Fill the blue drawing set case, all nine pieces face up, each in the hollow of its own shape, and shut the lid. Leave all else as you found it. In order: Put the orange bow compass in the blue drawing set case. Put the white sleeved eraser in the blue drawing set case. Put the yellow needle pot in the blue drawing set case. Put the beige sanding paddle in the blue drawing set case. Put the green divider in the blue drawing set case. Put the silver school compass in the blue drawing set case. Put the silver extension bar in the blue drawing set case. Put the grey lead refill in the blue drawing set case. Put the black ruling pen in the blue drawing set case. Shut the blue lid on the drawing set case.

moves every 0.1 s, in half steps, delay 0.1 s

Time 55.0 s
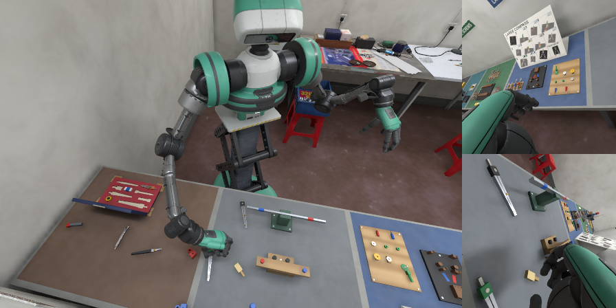C548 R498702305518591462592498538017t517524606i517570608m506543574r490540566l478539560e447652390 L651645398500600500460500592096t515512623i521394624m504394625r487393622l472396602e631654480

R560556477484468495500
R528550489490484497500
R508530496
R501510498
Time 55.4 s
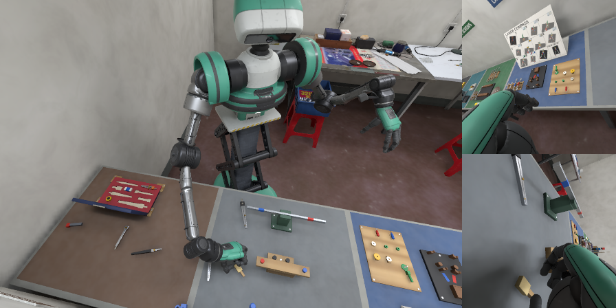C548 R512712299531586459580500560017t517524606i517570608m506543574r490540566l478539560e462652380 L652645398500600500460500592096t515512623i521394624m504394625r487393622l472396602e631654480

hold
R500500500500500500500
hold
hold
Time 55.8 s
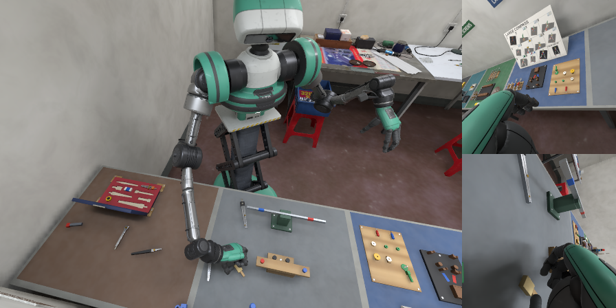C548 R512714299531586459580500561017t517524606i517570608m506543574r490540566l478539560e463652379 L651645399500600500460500592096t515512623i521394624m504394625r487393622l472396602e631654480

R506514495498500499500
R511528488
R509536492
R502532497499502502500
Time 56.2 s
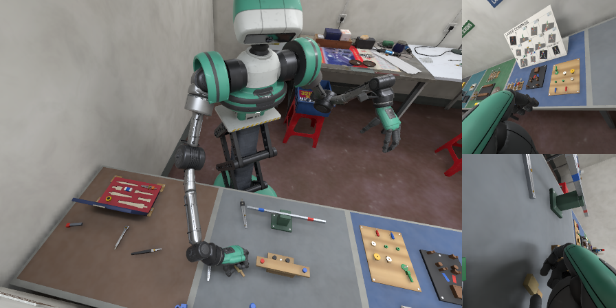C548 R514718298532585458580500561017t517524606i517570608m506543574r490540566l478539560e466651378 L651645399500600500460500592096t515512623i521394624m504394625r487393622l472396602e631654480

R500520500
hold
Ri500500501
hold
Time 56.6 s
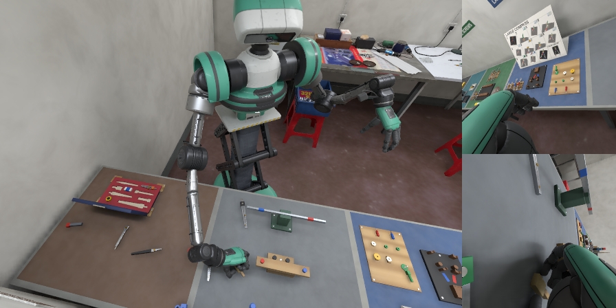C548 R514721297532585457580500560017t517524606i517570607m506543574r490540566l478539560e469651377 L651645399500600500460500592096t515512623i521394624m504394625r487393622l472396602e631654480

hold
R497500500t500499500
R497494500t501502500i500498501
R499492502t501508500i501492500
R500494500i501496500
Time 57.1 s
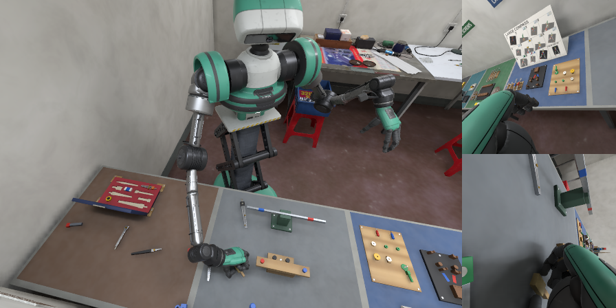C548 R514720297531585458580500560017t517524606i517570608m506543574r490540566l478539560e468651377 L651645399500600500460500592096t515512623i521394624m504394625r487393622l472396602e631654480

Rt500503499i501497498m500500499r500500499l501500499
Rt500497500i500498500m499500500r500501500l501500500
Rt500499500i500496500m500500501
Rt500501501i500496501m500500501
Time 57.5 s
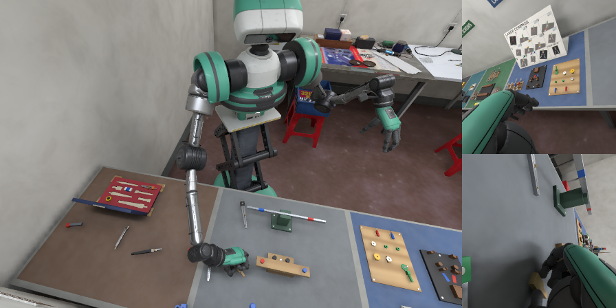C548 R514720297531585458580501560009t518530606i518564607m506543574r490540566l479539559e468651377 L651645399500600500460500592096t515512623i521394624m504394625r487393622l472396602e631654480

Rt500504500i500496500
Rt500502500i500499500
Rt500503498i500497498m500500499r500500499l500500499
Rt500506496i501493496m500500497r500500497l500500497
Rt501509496i502491495
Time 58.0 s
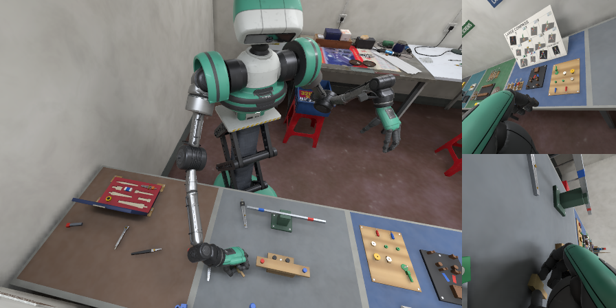C548 R514720297531585458580501560006t517531607i518561608m506543574r490541566l479539559e468651377 L651645399500600500460500592096t515512623i521394624m504394625r487393622l472396602e631654480

Rm500500497r500500497
Rt501509496i502490495m500500497r500500497l501501498
Rm500500497l501501498
Rm500500497r500500497l501501498
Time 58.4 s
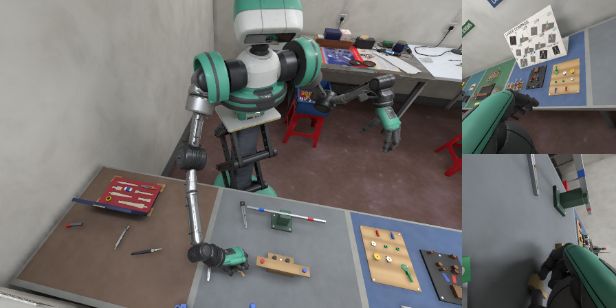C548 R514720297531585458580501560006t518531606i518561608m506543570r490541562l479540556e468651377 L651645399500600500460500592096t515512623i521394624m504394625r487393622l472396602e631654480

Rm500500497r500500497l500500498
R499498502
R494478505501502498500m500500497r500501497l500500498
R484456511501506498500
R461440526500516500500
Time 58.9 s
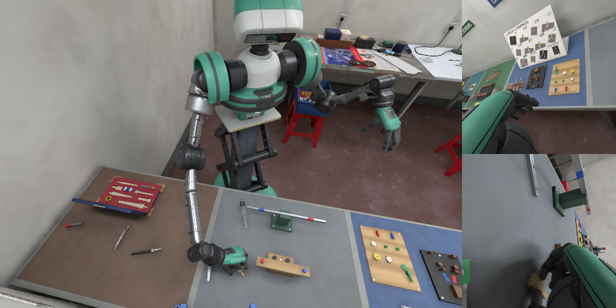C548 R514718298531585458580500559006t518531607i518561608m506543566r490541559l479540553e466652378 L652645398500600500460500592096t515512623i521394624m504394625r487393622l472396602e631654480

R438436543500526500500m500501498r499501499l500501499
R418440559498534499500
R409450565500540497500
R404462568501542498500m500501499r500501499l500501499
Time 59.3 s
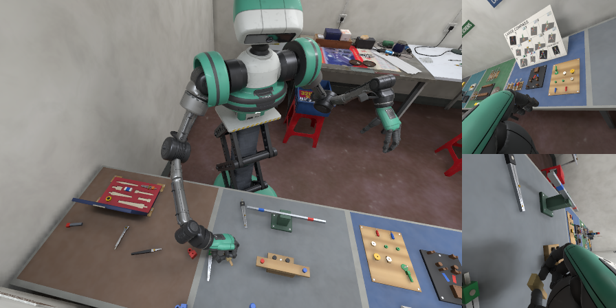C548 R501705306523585453589501545006t518531607i518561608m506544563r490542557l478541552e447655394 L651645398500600500460500592096t515512623i521394624m504394625r487393622l472396602e631654480

R403470570501544498500e430488620
R402478571500546500500e450490627
R399484572500548500500e470490630
R399490572500550500500
